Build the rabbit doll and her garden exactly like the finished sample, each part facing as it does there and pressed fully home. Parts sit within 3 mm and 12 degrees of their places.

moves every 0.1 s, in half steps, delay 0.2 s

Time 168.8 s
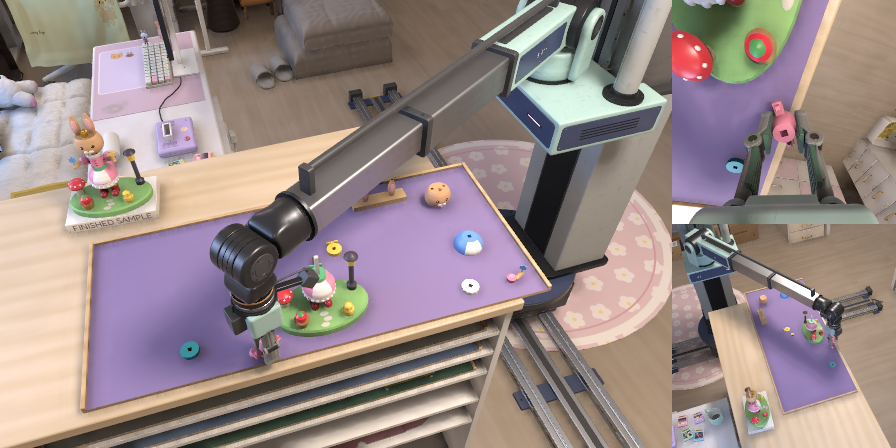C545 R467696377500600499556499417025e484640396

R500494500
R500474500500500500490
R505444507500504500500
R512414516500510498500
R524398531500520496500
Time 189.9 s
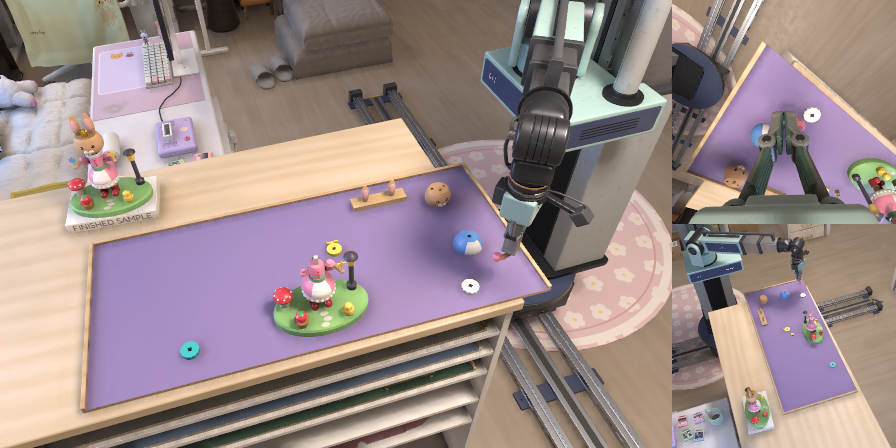C545 R571677416500600499437500423002e580624439

R386430478502580500500
R384436476500582502500
R384440476500582502500
R382444476500582502500
R380448475500584500500
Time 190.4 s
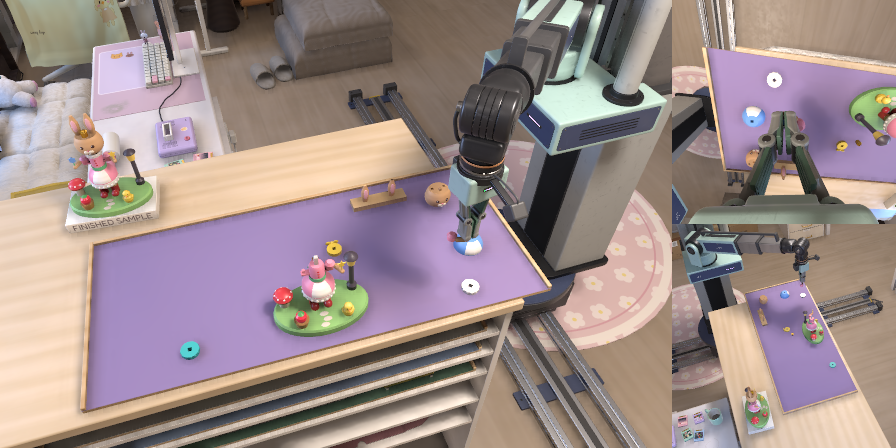C545 R546662411500600500404500473002e560612433

R380452475500584500500
R378458475500586500500
R378462475500586500500
R378468475500586500500
R376474475500586502500
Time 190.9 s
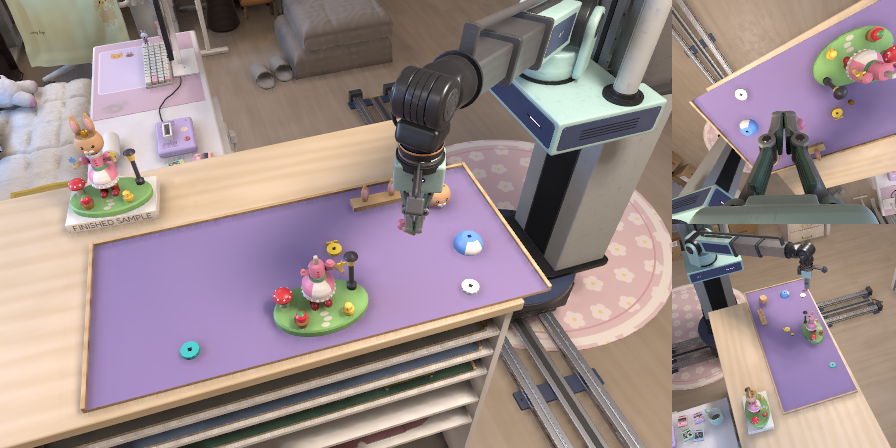C545 R524653406500600500403500525002e538603426

R376480475500588502500
R376490475500588502500
R376502475500588500500
R378520475498586500500
R384540476498582502500
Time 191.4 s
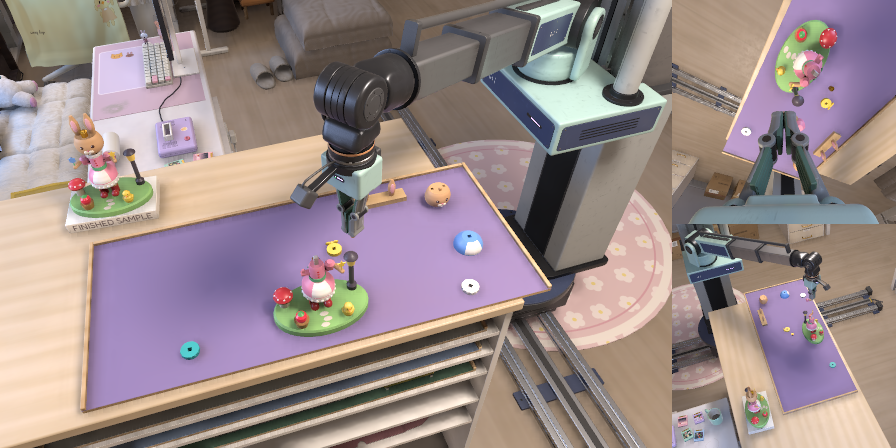C545 R500650401500600500435500576001e515599420

R404568480500568502500
R429586485500550502500
R459588493500530500500
R480574498
R494546499
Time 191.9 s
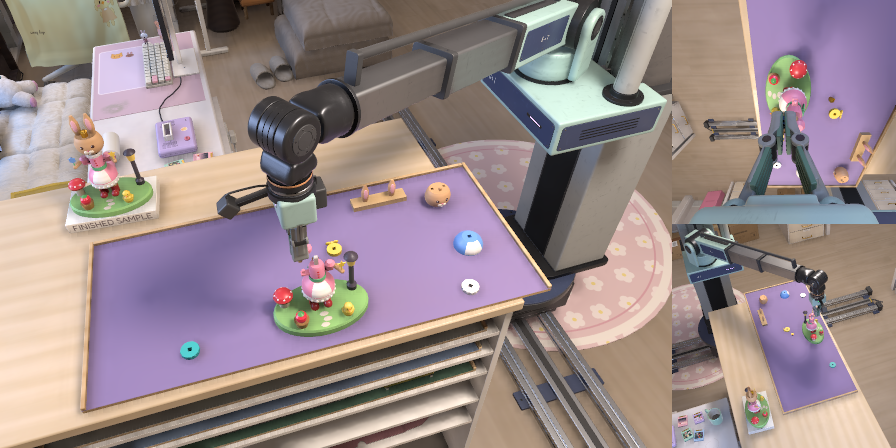C545 R482662397499600500473500596002e498610415

hold
R500508500
hold
hold
hold
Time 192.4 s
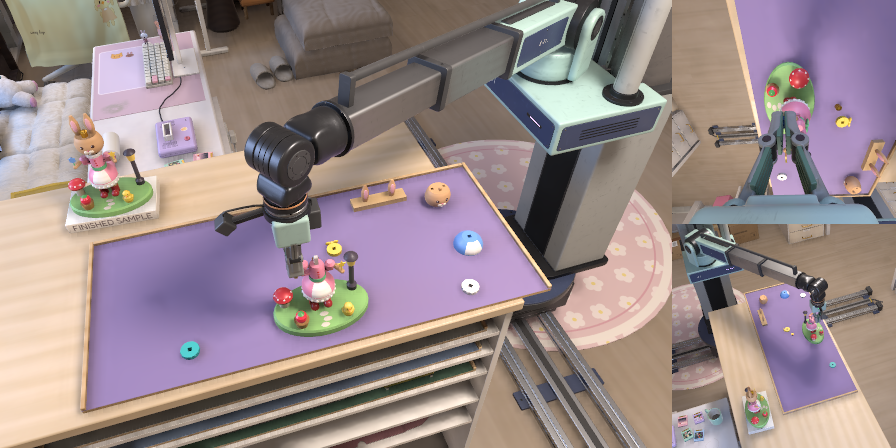C545 R481668397499600500476500597002e498615415

R500502500
R500504500
R500508500
R500510500
R500514500
R500516500
R500516500
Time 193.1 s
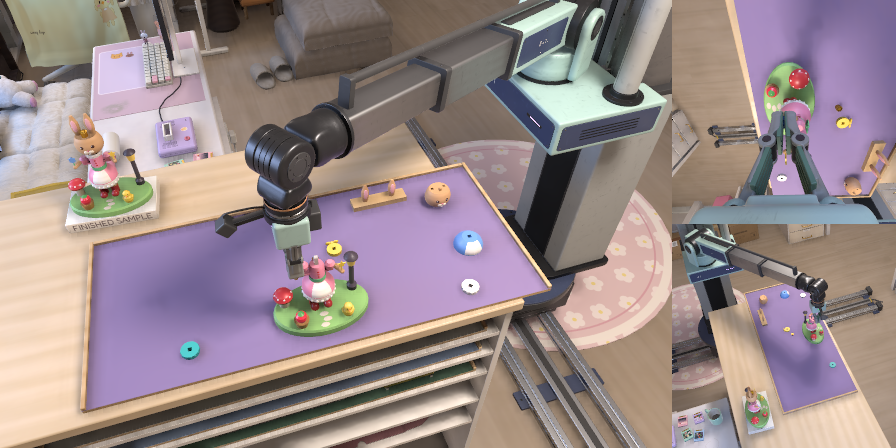C545 R481670397499600500475500597002e498617415

R500516500
R500516500
R500520500
R500520500
hold
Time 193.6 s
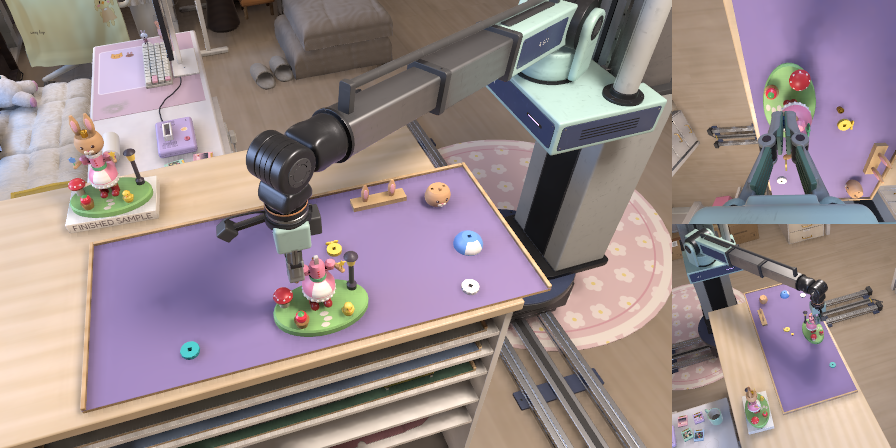C545 R481672397499600500475500597002e497619415

hold
hold
R500506500
R502498500
hold
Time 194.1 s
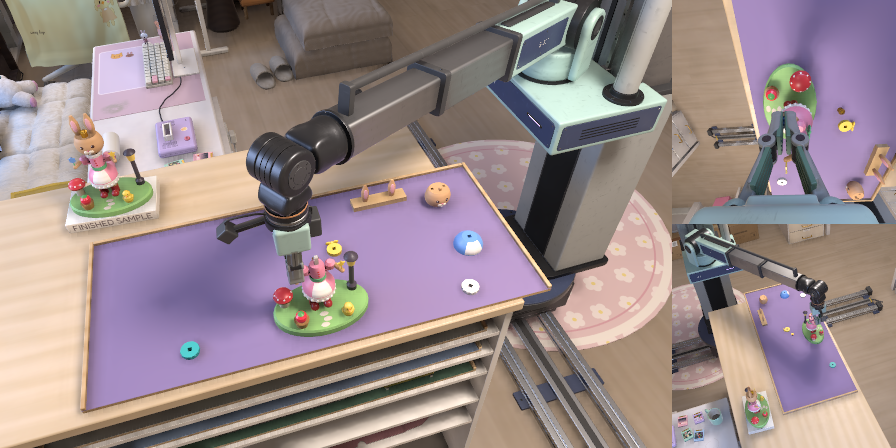C545 R481672397499600500475500597002e497619415

R502498502500500500510
R502498502500500500507
hold
R500500500
hold
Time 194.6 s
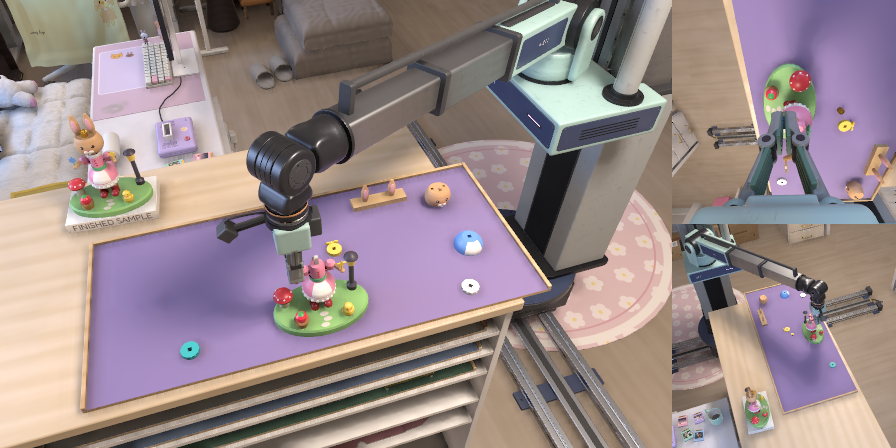C545 R481672397499600500475500597013e498618415

hold
hold
R500482500
R502462500
R516448502
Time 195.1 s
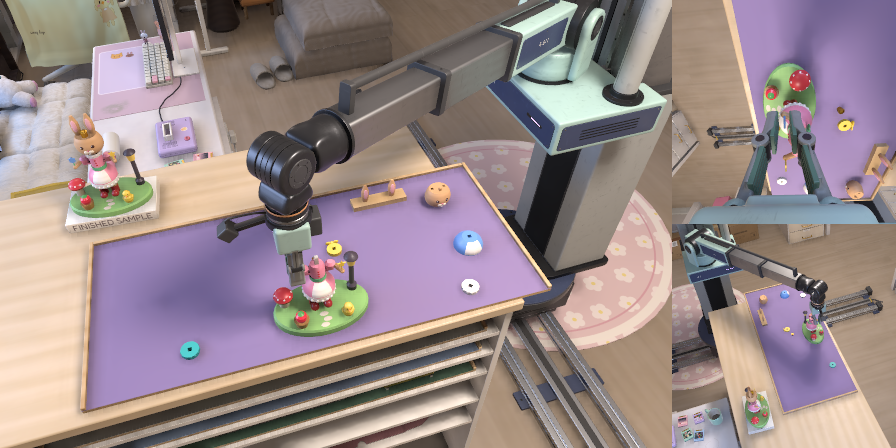C545 R481671397499600500475500597013e498618415

R536450506
R569466512
R603482518500498500537
R628498523
R640512527
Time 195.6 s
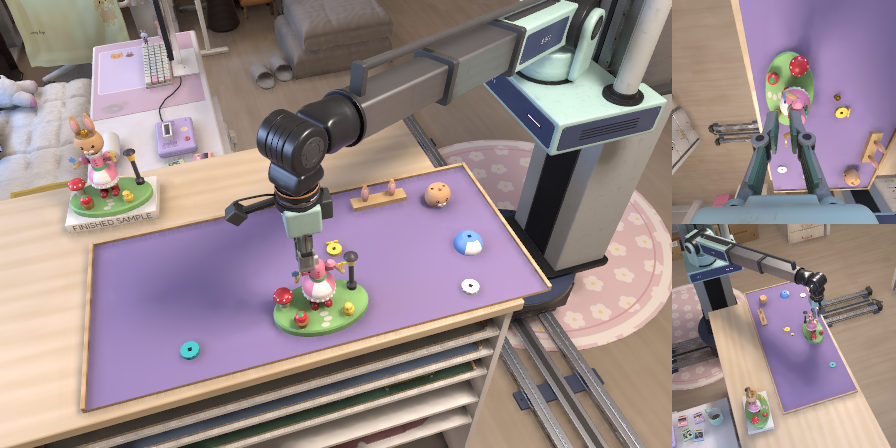C545 R490663398499600500475500597014e506611417

R644522527500500498500
R646530528
R646536526
R644542525
R640548525
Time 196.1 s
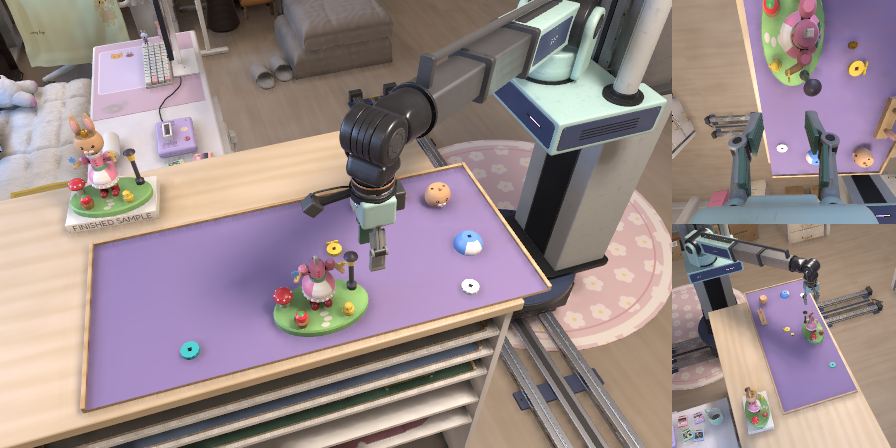C545 R518667404499600500475500597050e532615424

R638556525
R634564524
R628574523
R612586522
R594592519
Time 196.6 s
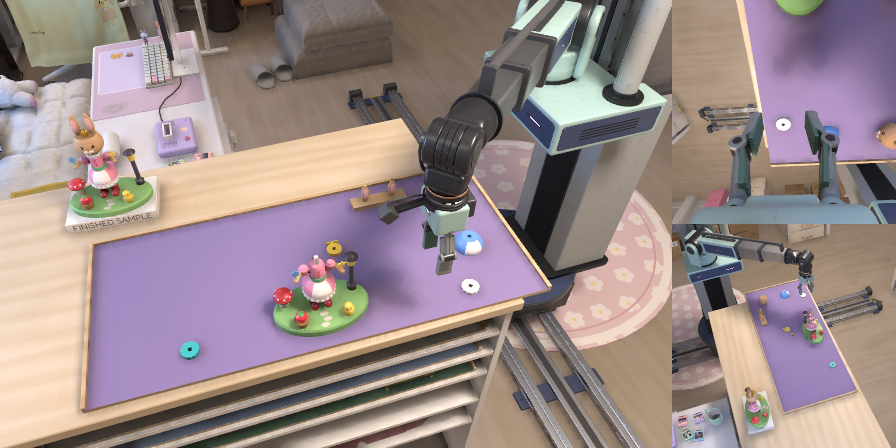C545 R545679409499600500475500597050e557625431

R565586514
R539570507
R518544504
hold
R502508500
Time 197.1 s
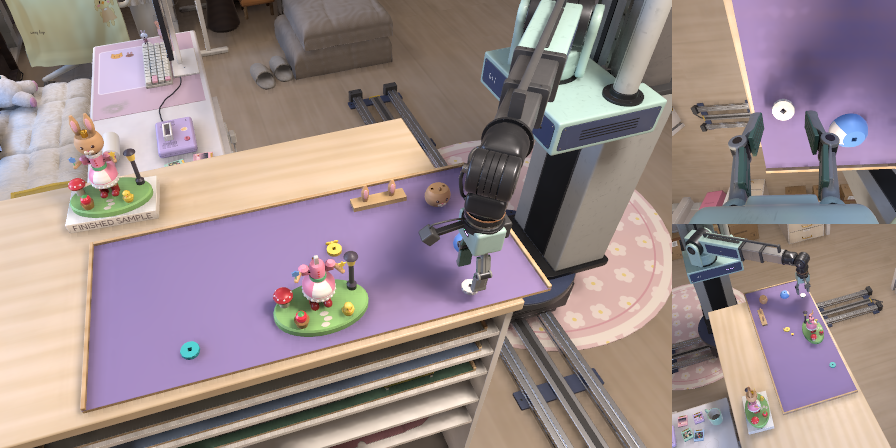C545 R558694412500600500475500597050e569639434

hold
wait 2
R500508500
R500518500
R500526500
R500528500
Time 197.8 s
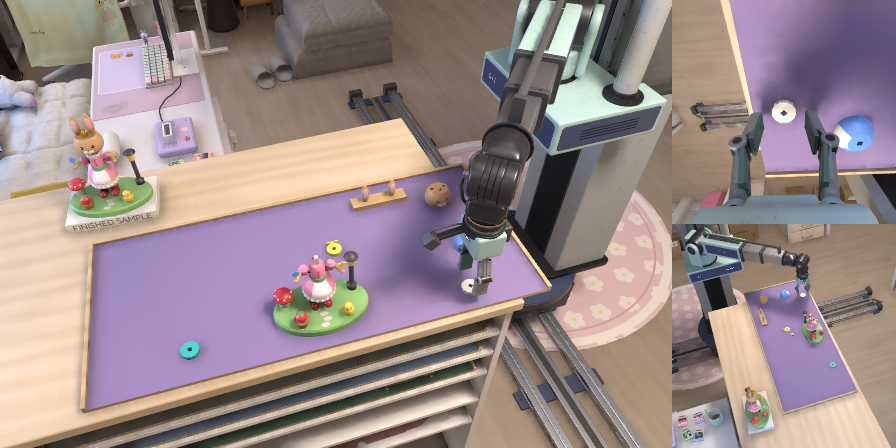C545 R559696412500600500475500597050e569640434

R500524500
R500518500
hold
hold
hold
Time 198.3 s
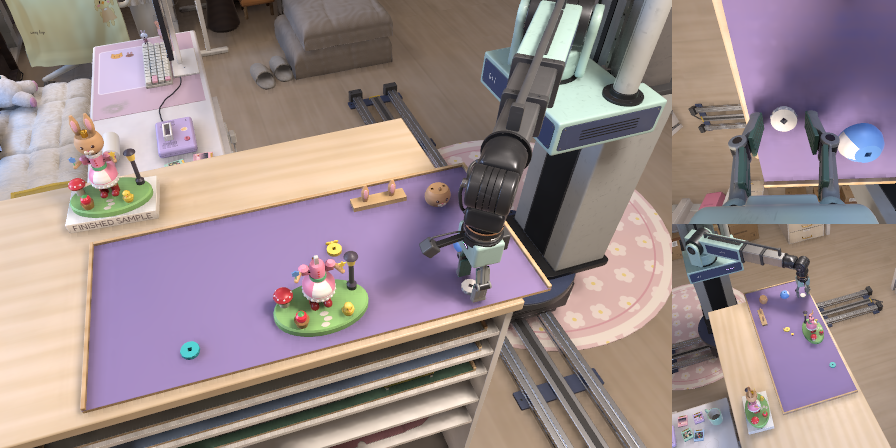C545 R559700412500600500475500597050e569644434

R500500500500500500460
R500500500500500500460
R500500500500500500460
R500500500500500500460
R500500500500500500470
hold
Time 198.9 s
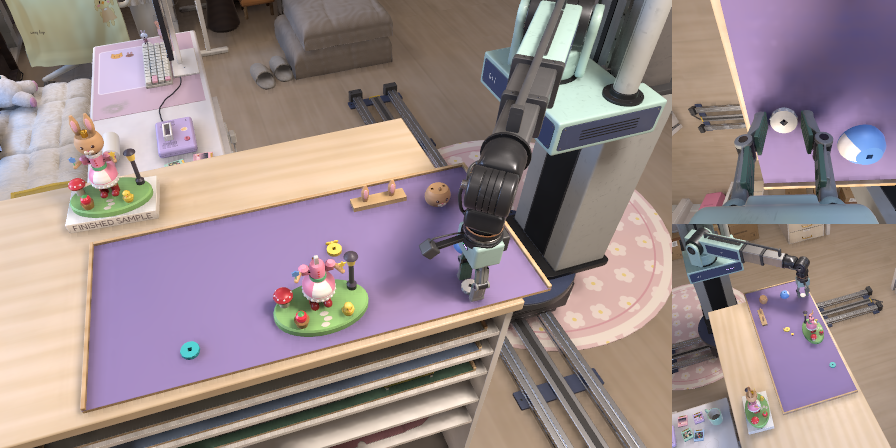C545 R559701412500600500475500597030e569644434

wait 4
R500480500
R494458499500498500500
R478426499500494500500
R458406497500488500500
R432396494500478500500
